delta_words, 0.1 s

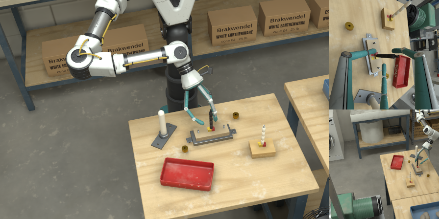R 58 1415 1249, 38 76 -52, -47 -32 -82, 56, tips 0 -34 199, 30 17 200, -30 17 199. Camera 1519, -6 73 68, 100 8 0

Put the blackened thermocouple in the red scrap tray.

R right 1 down 4 tipaway 0 open 1t500499500i500500500m500500500
